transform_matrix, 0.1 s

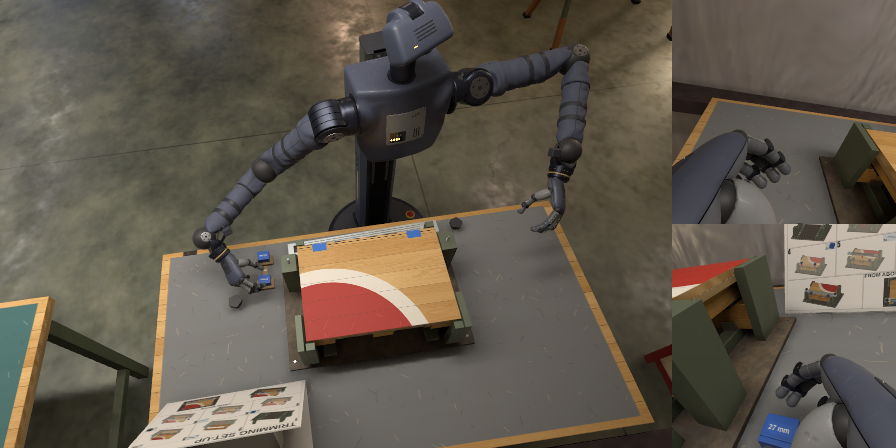R 315 -551 60, 10 71 -69, 99 -14 0, 48, tips 15 15 124, 23 79 125, 6 78 125, -10 40 66, -21 39 60. L 460 272 252, 8 -74 -67, -99 -11 1, 50, tips 15 -14 124, 21 -79 125, 4 -79 125, -13 -80 121, -28 -82 110. Base. Camera 935 -406 1339, -50 10 -86, 27 96 -5
right matrix: 0.096 0.990 0.100 0.315 0.687 -0.138 0.714 -0.551 0.721 0.000 -0.693 0.060; gripper: 0.048; thumb: 0.015 0.015 0.124; index: 0.023 0.079 0.125; middle: 0.006 0.078 0.125; ring: -0.010 0.040 0.066; little: -0.021 0.039 0.060
left matrix: 0.076 -0.994 0.075 0.460 -0.663 -0.107 -0.741 0.272 0.744 0.007 -0.668 0.252; gripper: 0.050; thumb: 0.015 -0.014 0.124; index: 0.021 -0.079 0.125; middle: 0.004 -0.079 0.125; ring: -0.013 -0.080 0.121; little: -0.028 -0.082 0.110
base: 0.000 0.000 0.000

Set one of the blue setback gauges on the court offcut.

right matrix: 0.094 0.991 0.097 0.315 0.688 -0.134 0.714 -0.548 0.720 0.000 -0.694 0.042; gripper: 0.032; thumb: 0.015 0.026 0.124; index: 0.023 0.069 0.125; middle: 0.006 0.068 0.125
left matrix: 0.076 -0.994 0.075 0.460 -0.663 -0.106 -0.741 0.272 0.745 0.007 -0.668 0.252; thumb: 0.015 -0.015 0.124; index: 0.021 -0.080 0.125; ring: -0.012 -0.081 0.121; little: -0.028 -0.081 0.110
base: 0.000 0.000 0.001
